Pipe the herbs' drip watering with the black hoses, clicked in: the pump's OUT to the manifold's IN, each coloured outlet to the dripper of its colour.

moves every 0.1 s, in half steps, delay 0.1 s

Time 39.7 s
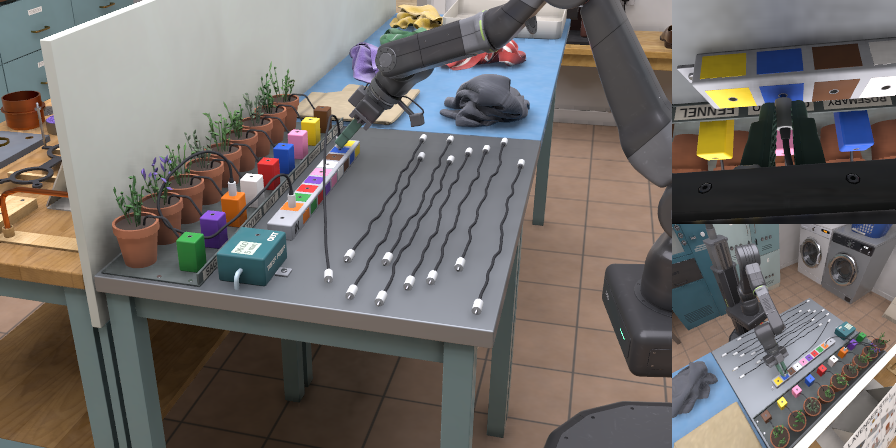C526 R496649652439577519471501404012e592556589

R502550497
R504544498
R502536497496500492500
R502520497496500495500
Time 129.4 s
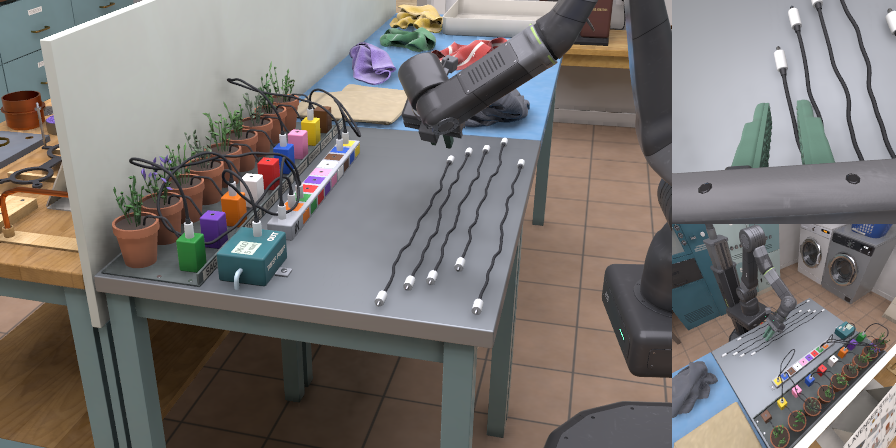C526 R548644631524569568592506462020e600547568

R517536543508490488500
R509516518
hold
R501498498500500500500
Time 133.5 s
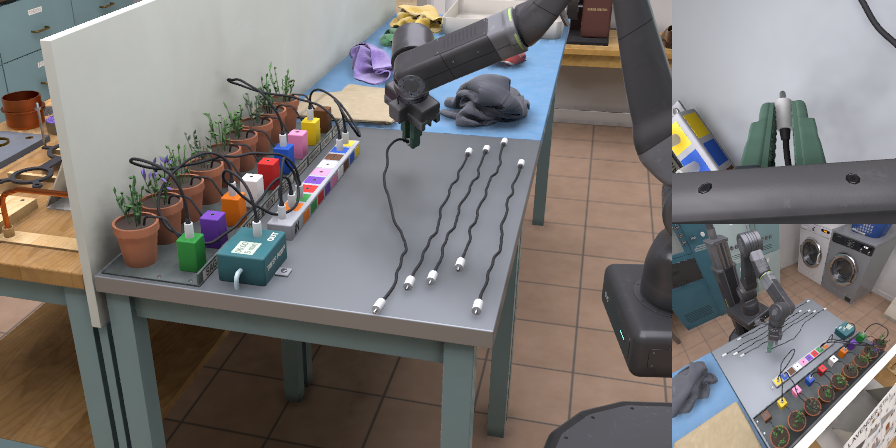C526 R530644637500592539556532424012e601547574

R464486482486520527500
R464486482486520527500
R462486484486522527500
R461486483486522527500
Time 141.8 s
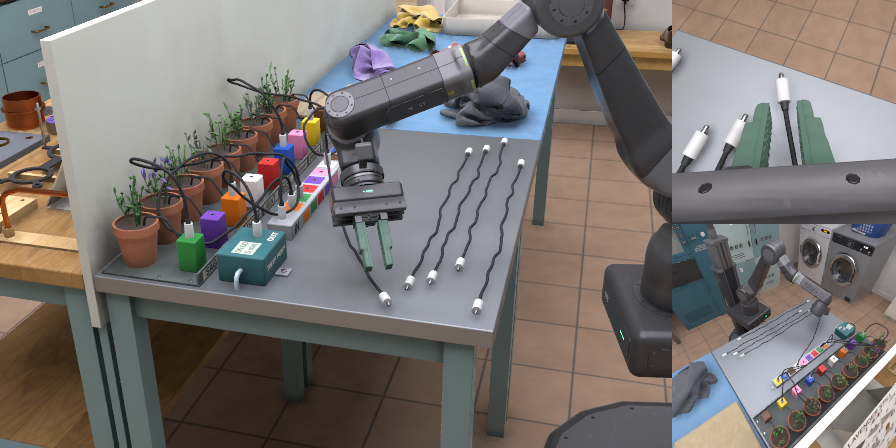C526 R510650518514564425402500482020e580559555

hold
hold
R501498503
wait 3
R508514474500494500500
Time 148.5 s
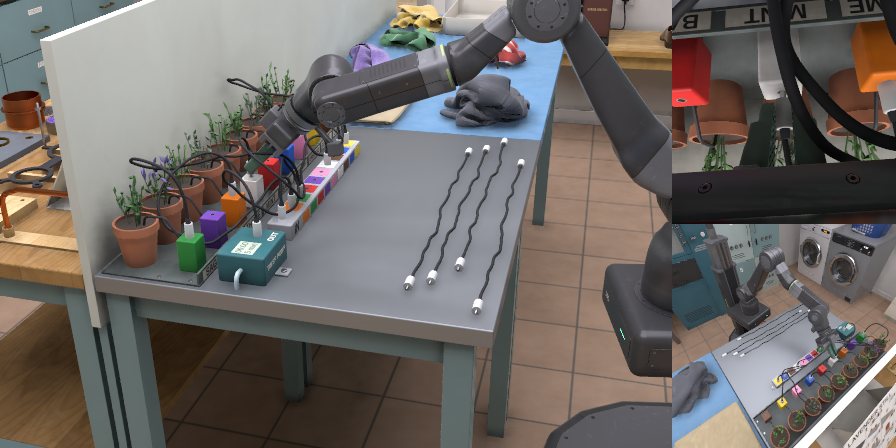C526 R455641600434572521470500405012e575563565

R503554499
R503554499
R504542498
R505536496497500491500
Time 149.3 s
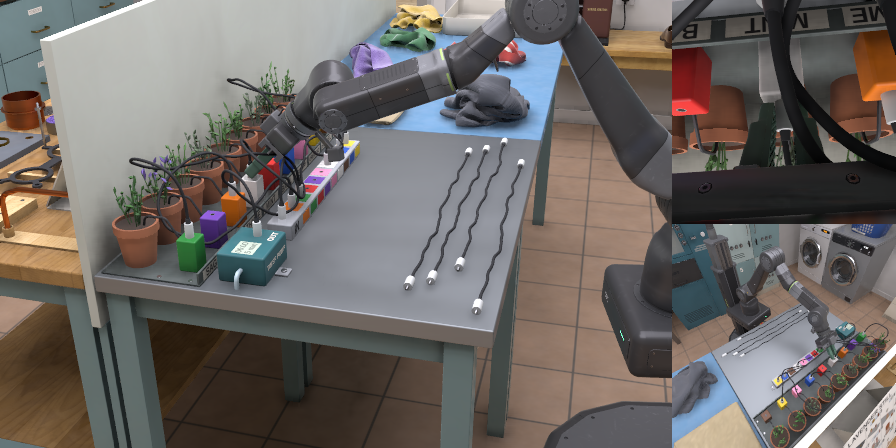C526 R455642600434573521470500405012e575563565

hold
hold
R502490497501500503511
hold
hold
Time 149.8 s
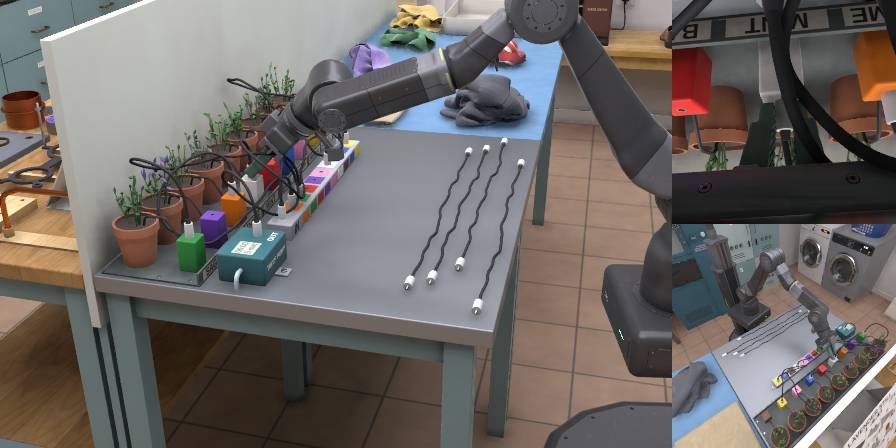C526 R455642600434572521470500405021e575563565

hold
R517486497501498498500
R546458490501496496500
R567438488504492491500
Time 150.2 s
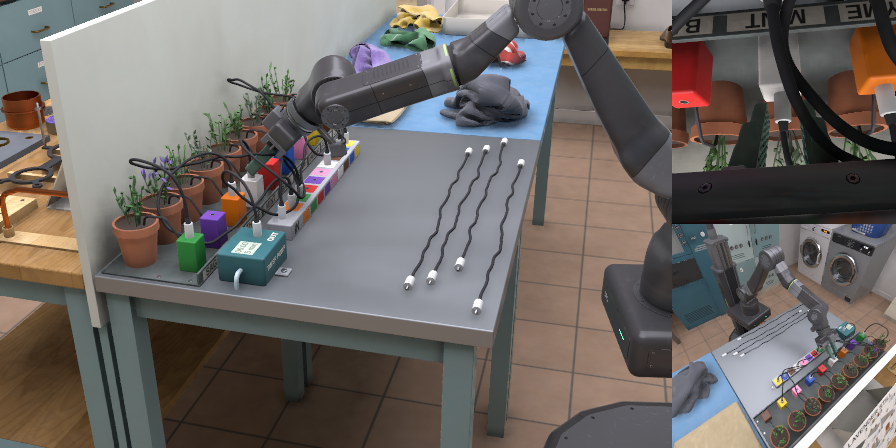C526 R459637598435573520472501404023e580559564

R568442493509488480500
R563454500512484472497
R565460504513480470500
R568464508515480471500
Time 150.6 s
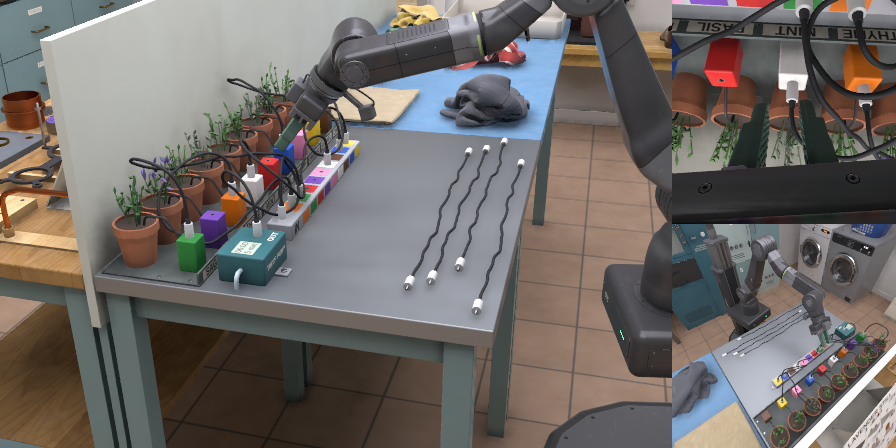C526 R473626598446582520485513402020e591552563

R569474513513480470500
R571488517513480470500
R575500522513480470500
R577506526513480470500
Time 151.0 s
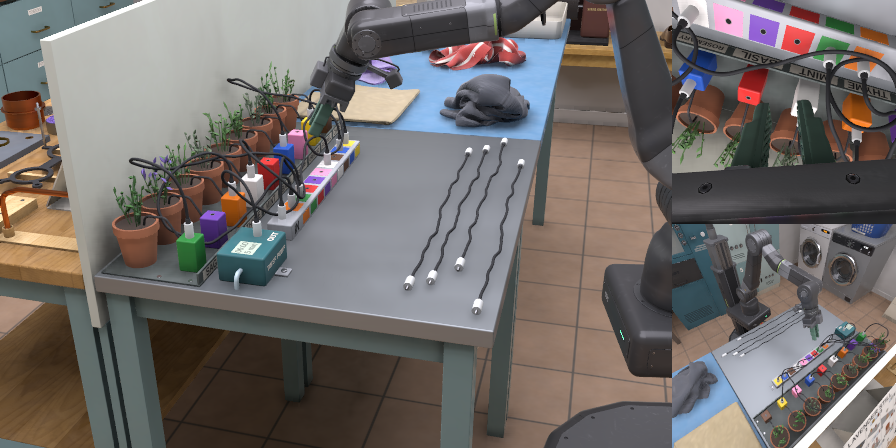C526 R489623601461590521504525403020e597548564

R577510529513480470500
R577512529515480471500
R577512529515480471500
R577510529513482470500
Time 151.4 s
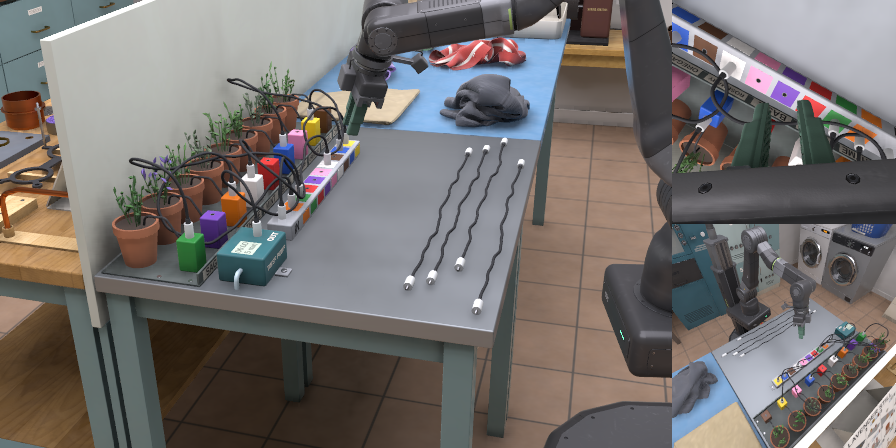C526 R505626608478594526525532408020e603546565

R577510529513482470500
R576510530515480471500
R576508530515480471500
R577508529513480470500
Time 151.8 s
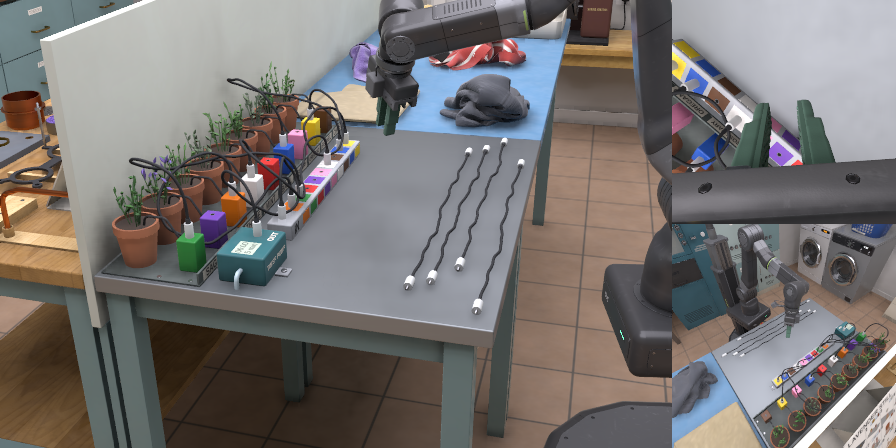C526 R522628615494594534545533417020e607544565

R577510529513480470500
R576508530514482473500
R575508529514482473500
R572510530513480470500
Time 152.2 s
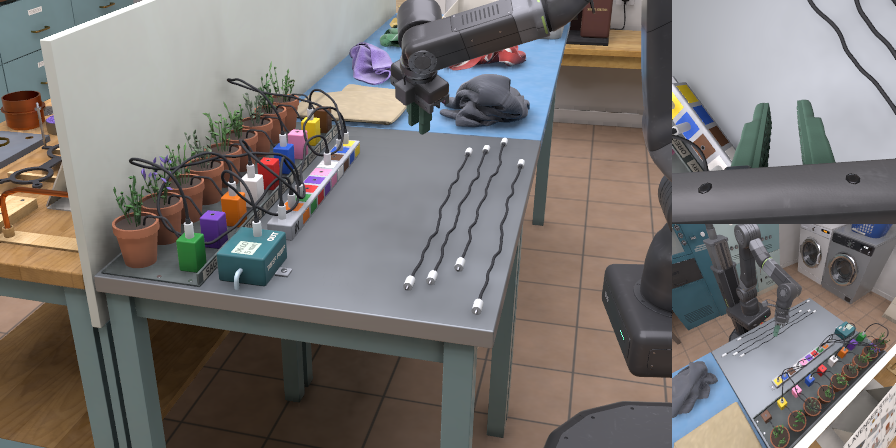C526 R538630621508590543563529428020e612542565

R567514534513480470500
R561520539515480471500
R553524543515480471500
R543530547513480470500
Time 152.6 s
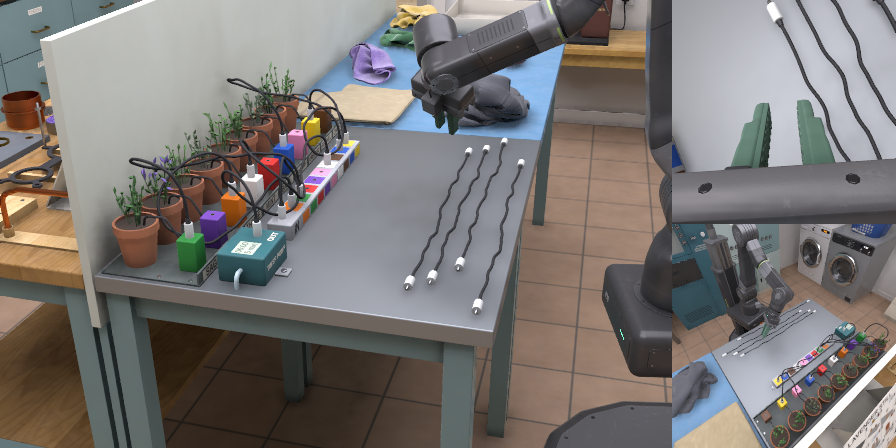C526 R551635630519582555579520442020e613542567

R535536551513482470500
R531540553514482473500
R528542555514480473500
R524540553513482475500
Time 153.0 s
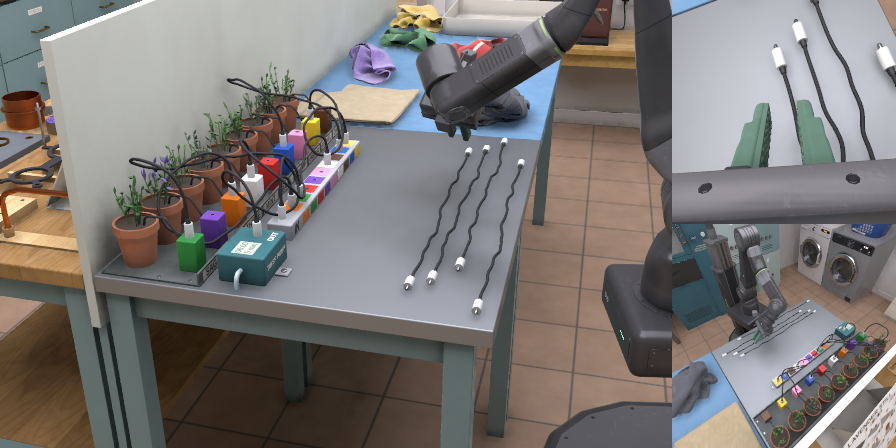C526 R558643642527571565589507456020e606545572

R521540551511486481500
R516530537508490488500
R509514516
R503500502
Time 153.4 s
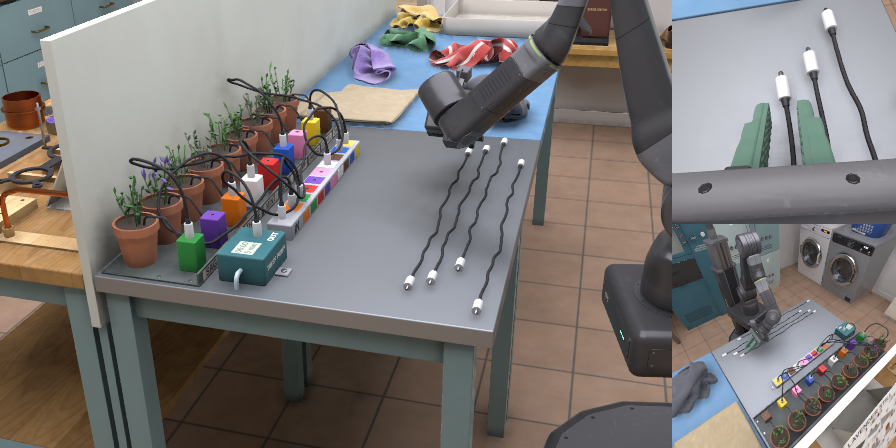C526 R561650650529564571593500463020e600548577

hold
hold
R512514525500490500500
R522530546500482500500
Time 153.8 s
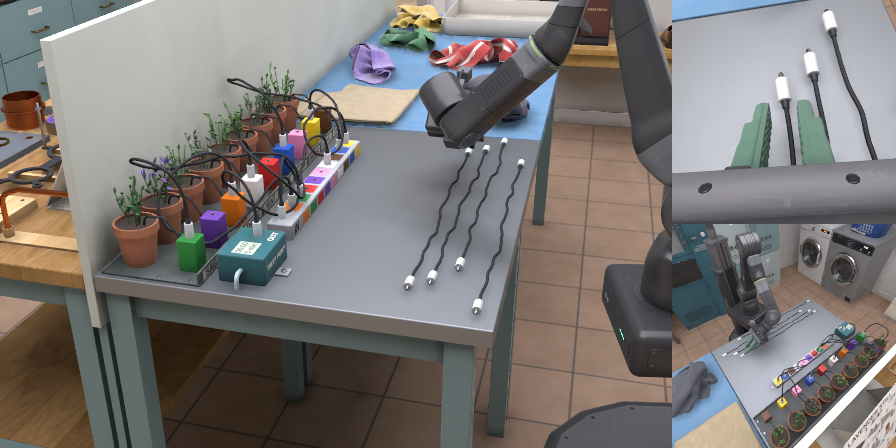C526 R562651652526564572594500466020e601548578

R523536545499488502500
R512530528
R505520513500498500500
R502510504
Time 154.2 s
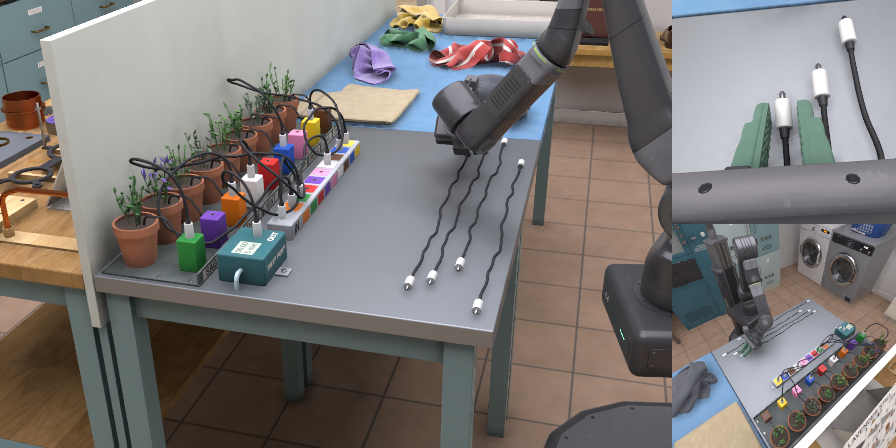C526 R565657659522564573596500471020e599550584

hold
R501500498
R501500498500500500480
hold
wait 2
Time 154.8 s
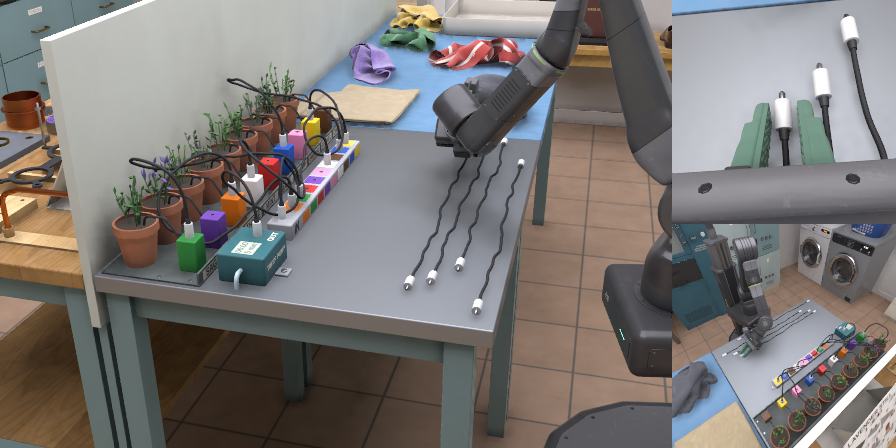C526 R565658659522564573596500471019e599550584

hold
hold
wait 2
R498464496494506508500
R493434493491514516500
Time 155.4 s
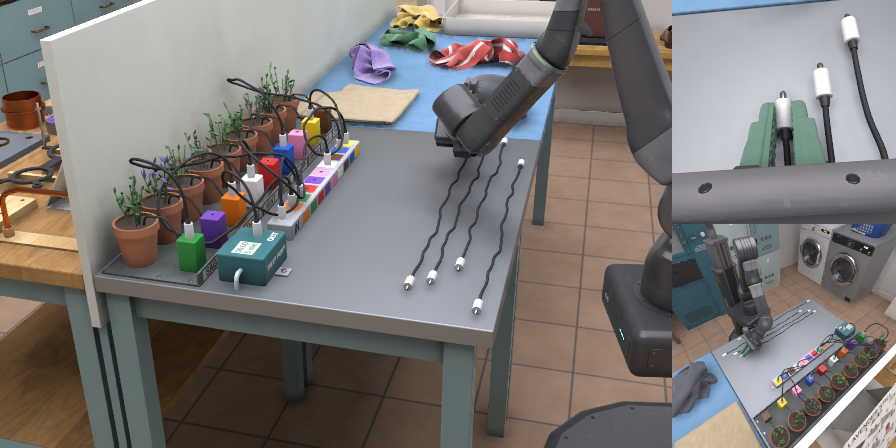C526 R564655659522566572595502470012e601549583

R484440489490518522500
R475466487487520525500
R469480486486522527500
R467480485486522527500
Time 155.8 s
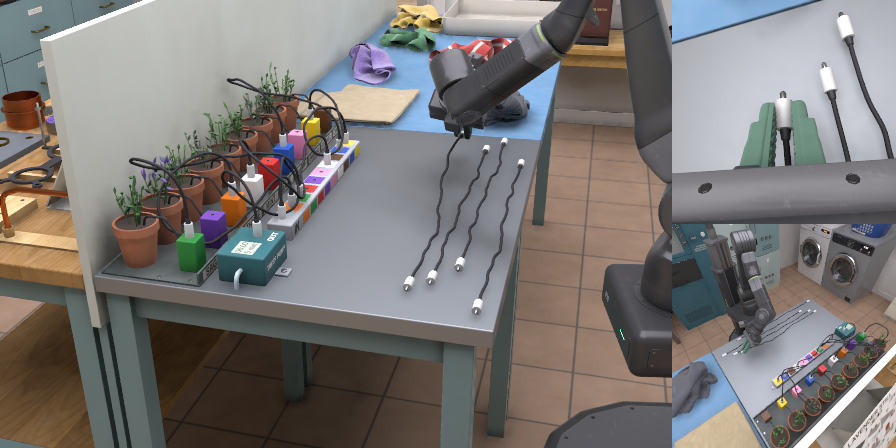C526 R559646657519576562588515455012e606546579

R467480485485522526500
R467480485485522526500
R465482483486520527500
R465484483486520527500
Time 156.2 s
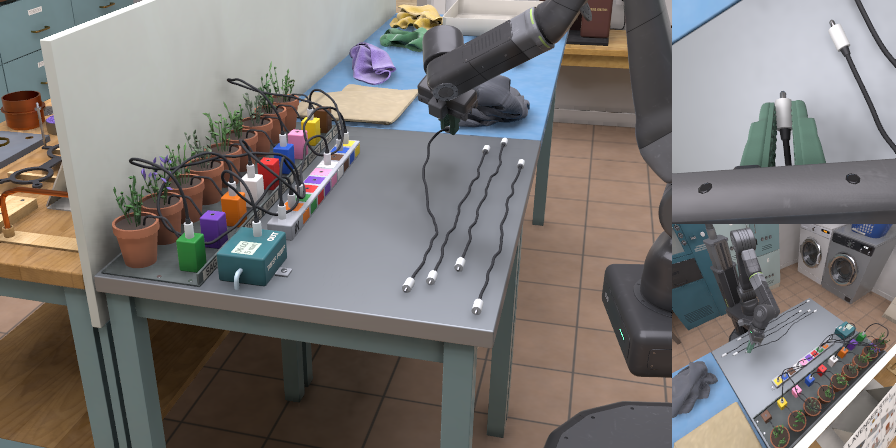C526 R551642653512585551575526439012e608545577

R464484482486522527500
R461486483486522527500
R460486484486522527500
R458488483486522527500
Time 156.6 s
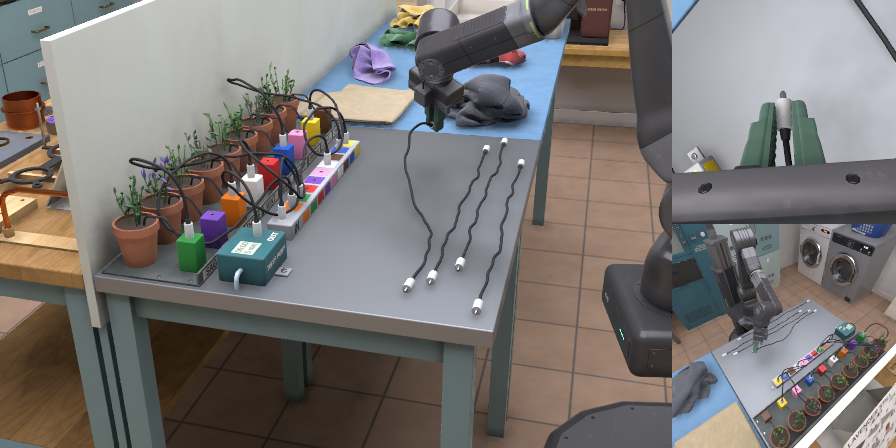C526 R543639650501591540558532425012e608545577

R456490482486520527500
R455492481486520527500
R455492481484520528500
R452492482485522529500
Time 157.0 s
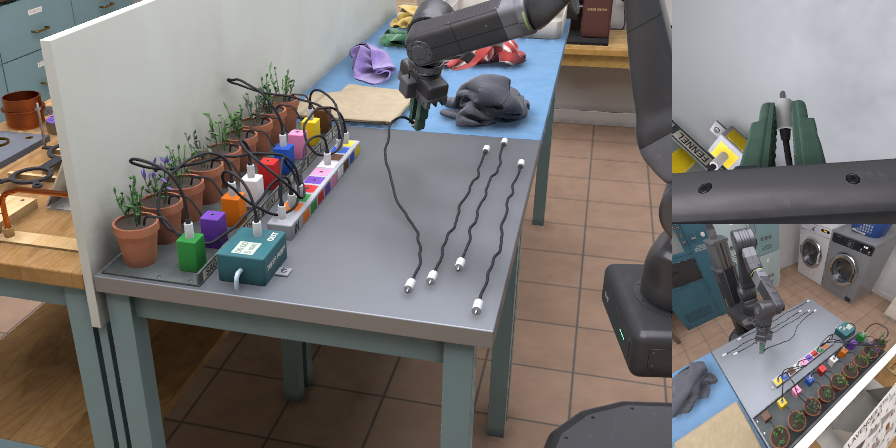C526 R532638646488594531538533414012e607545577

R450494480486522527500
R449496479486520527500
R450496480486520527500
R449494482486522527500
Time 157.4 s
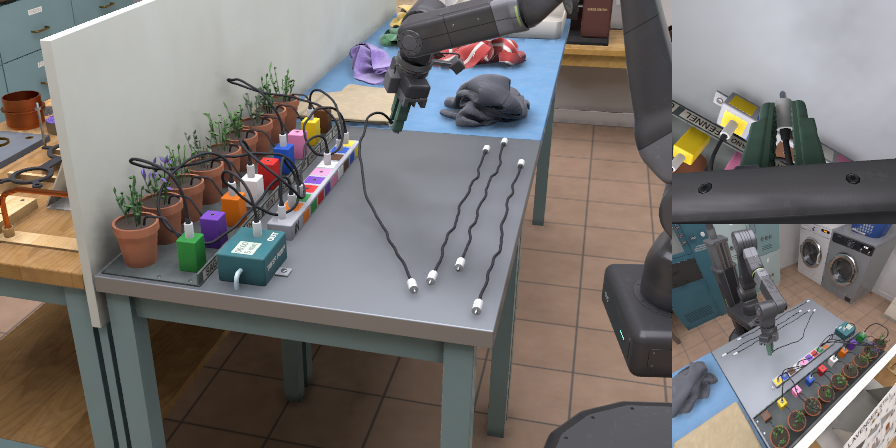C526 R521637642474593524517529406012e605546578

R449496482486522527500
R450498485486520527500
R451500490485520529500
R452504496485522529500
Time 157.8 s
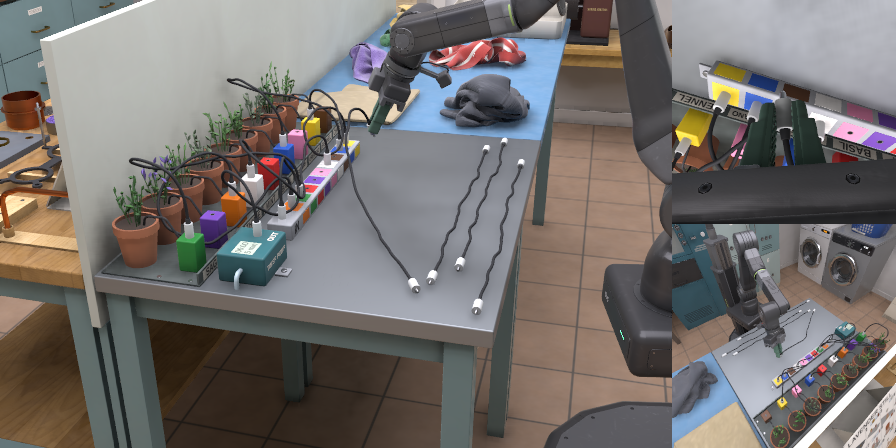C526 R509637639458589520496520402012e603547578

R454510503486522527500
R455514506486520527500
R457518509486520527500
R459518511487520525500
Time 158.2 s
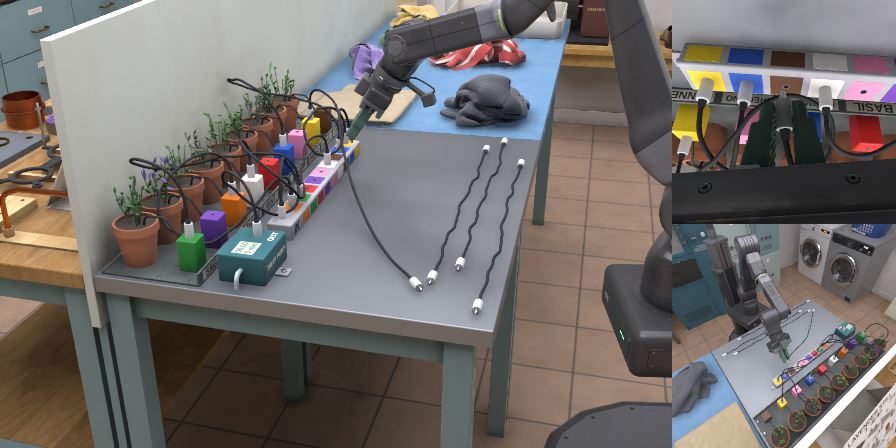C526 R499640640444581518478506403012e598550581

R464522510492514519500
R474524506496506509500
R488516504498502503500
hold
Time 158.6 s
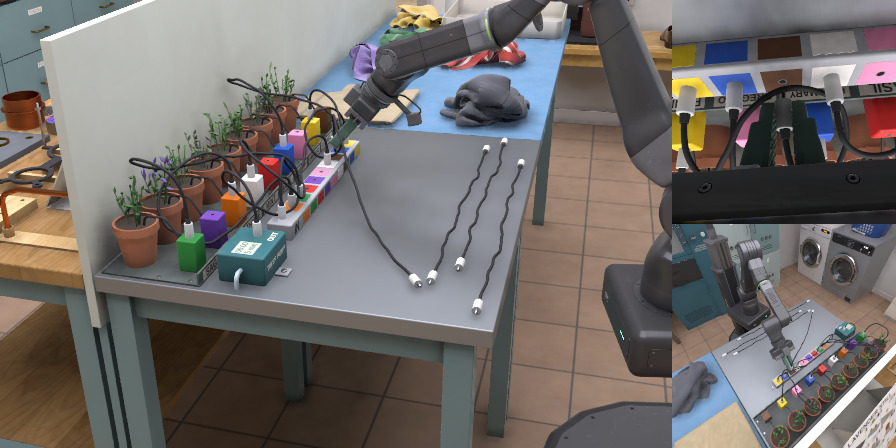C526 R493645642439577519471500404012e594553583

hold
hold
hold
hold
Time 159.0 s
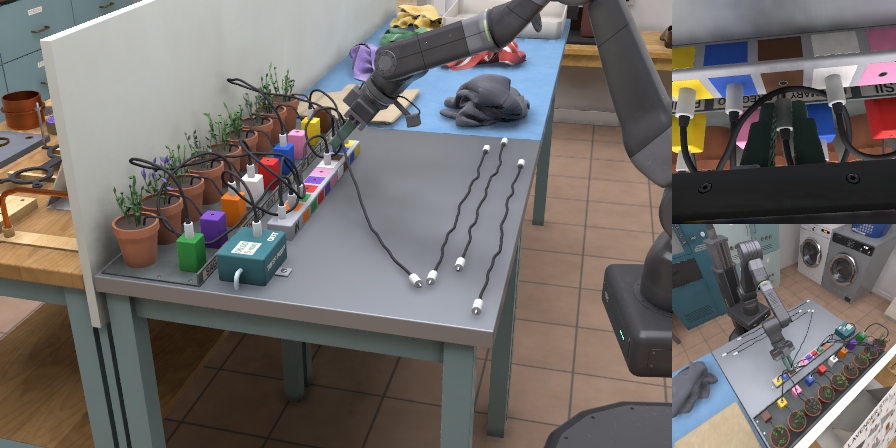C526 R493645642439577519471500404012e594553583

R501498498
R498498499
R490498500
R482498502502500501500
R484502501
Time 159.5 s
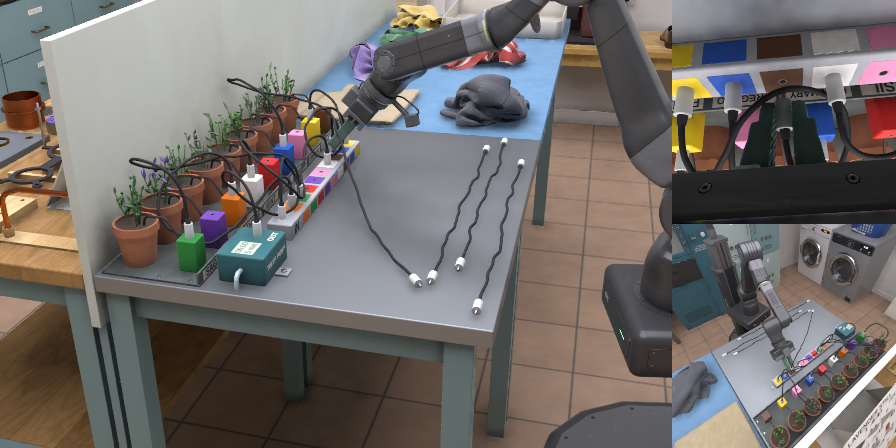C526 R491645643439577519471500404012e592554584

R492506502
R504506498
R512502496
R516498494
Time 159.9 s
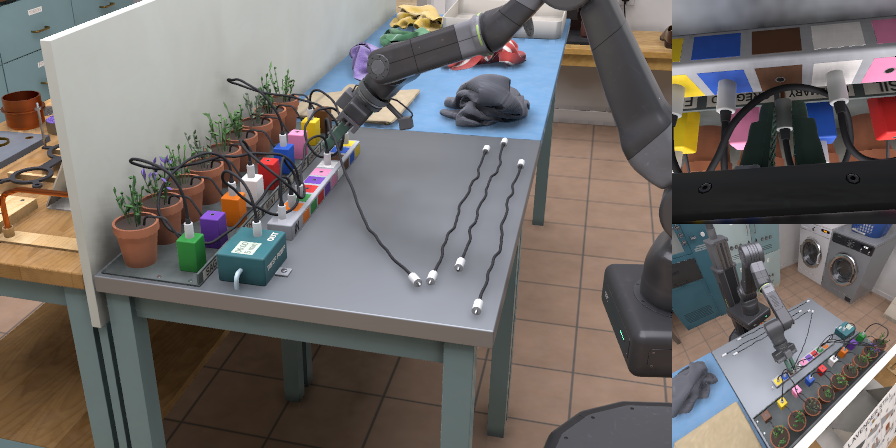C526 R490647643438576519471500404012e591554584

R516498494
R511498495
hold
hold
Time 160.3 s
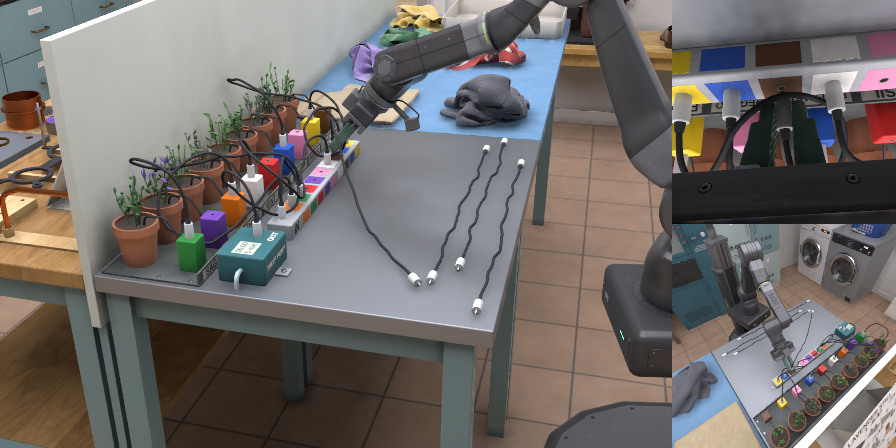C526 R493647642438576519471500404012e593553583

R504498498
R504498498498500499500
R503504499
R501512498499500497500
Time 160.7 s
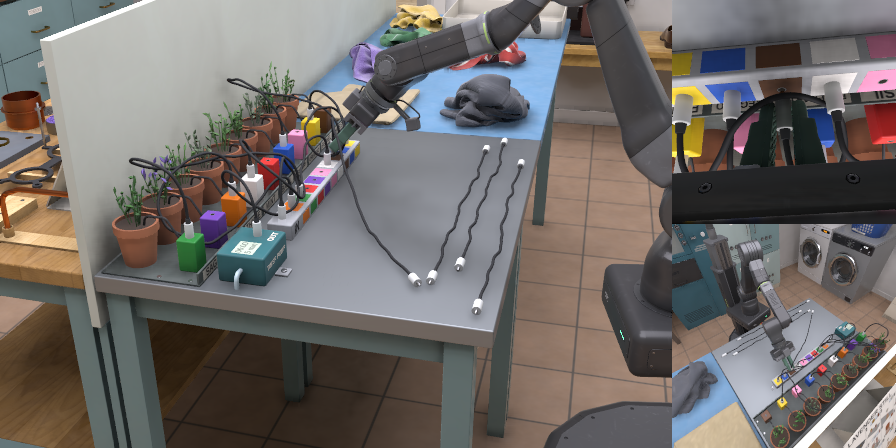C526 R493647642439577519471500404012e593554584

R501520498499500497500
R504530498499500494500
R504540498497500493500
R505550496497500491500
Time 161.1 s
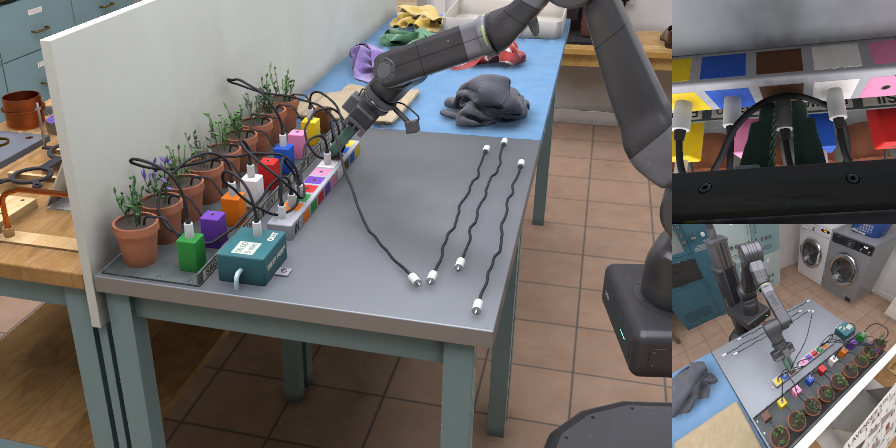C526 R493649642439577519471500404012e591554584

R505552496
hold
R504530498497500493500
R504516498498500496500
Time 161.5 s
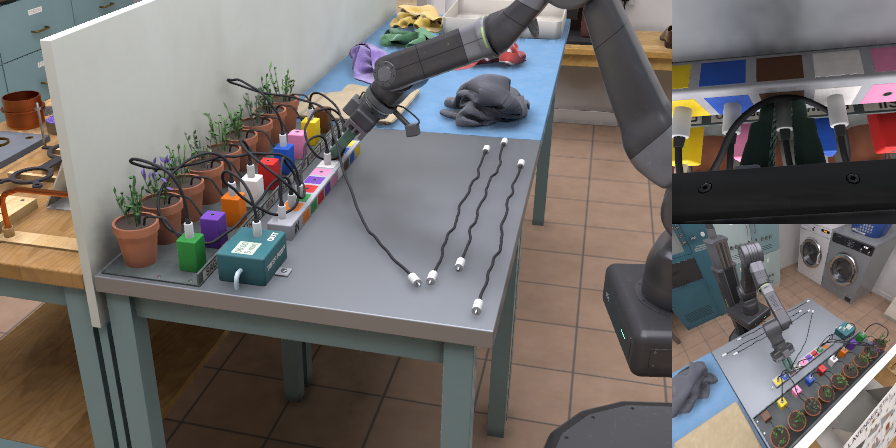C526 R493650642438576519471500404012e591555584

R502504497499500497500
R502496497500500500500
R502494497
hold
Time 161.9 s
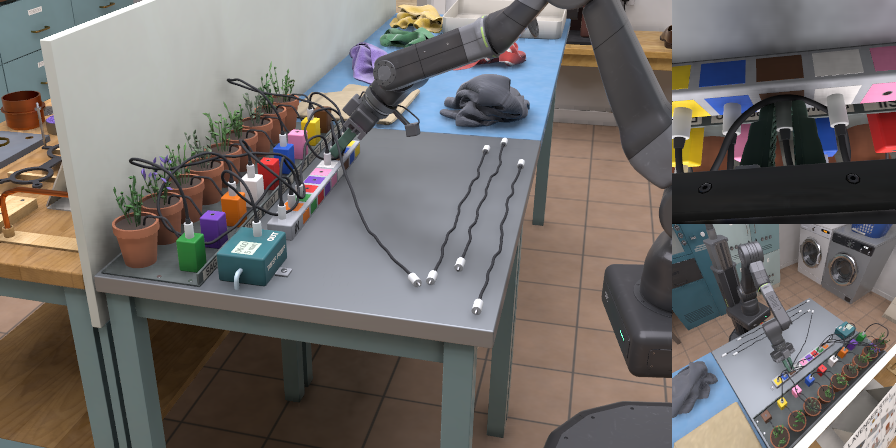C526 R493650642438577518470499404012e592554584

hold
R502494497502500501511
hold
hold
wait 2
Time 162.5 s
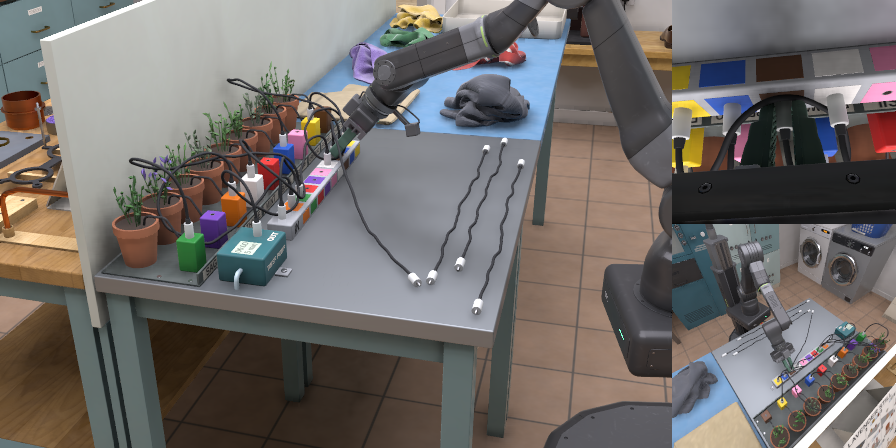C526 R493649642438576519470499404022e592554584

R501498498
R516480494
R540448484498502496500
R555426472491506492500
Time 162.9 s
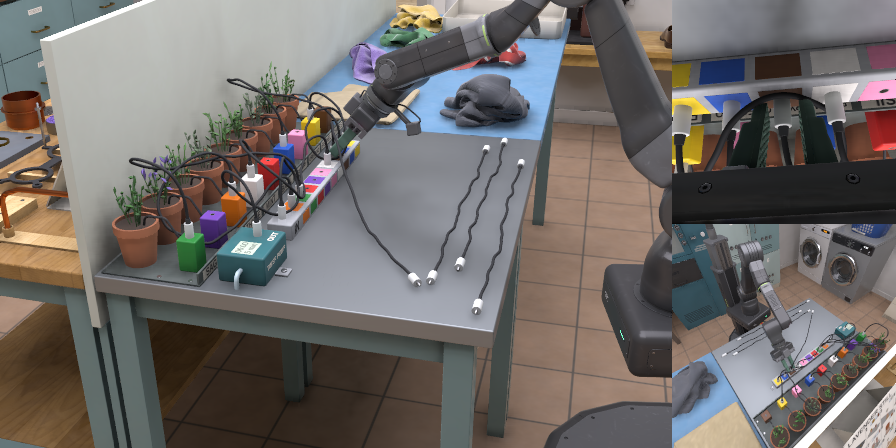C526 R495646641439577519470500405023e597551582

R553426466484512484500
R544436460479514478497
R541442455475516476500
R536450447475516476500
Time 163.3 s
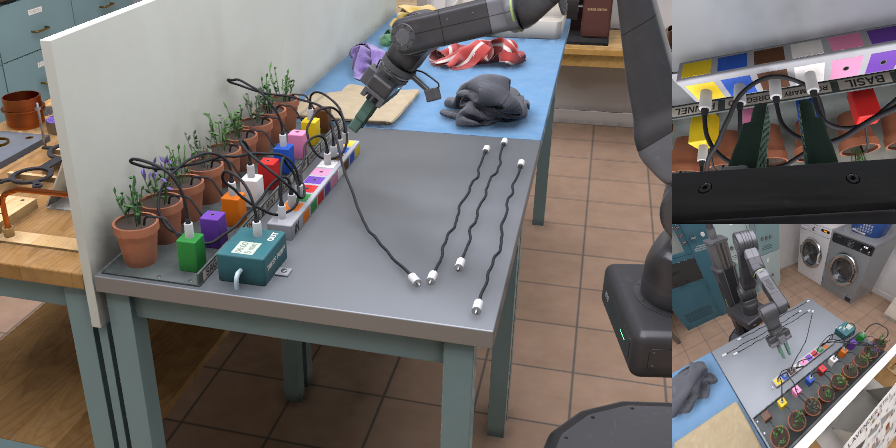C526 R506631633450586513462492408023e606545576

R530462438475516476500
R521480427474516475500
R515494418474516475500
R509504412475516476500
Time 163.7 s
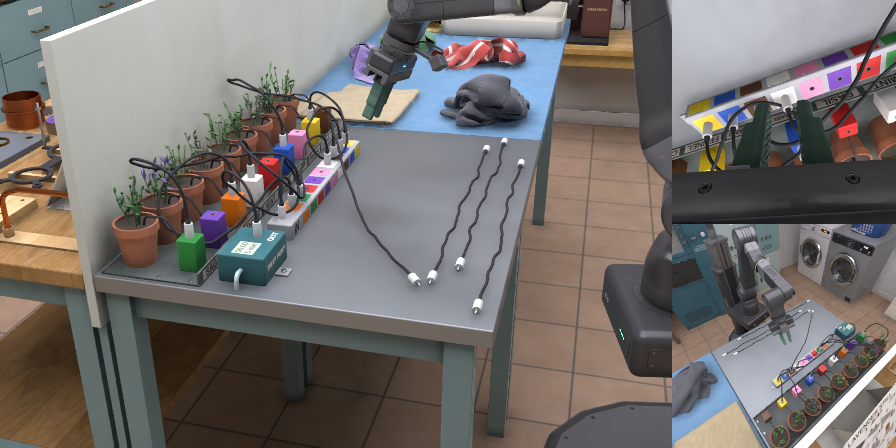C526 R512625620468595502448484416020e607544572

R507510408475516476500
R506512407475516476500
R504512406475516476500
R504512406474516477500
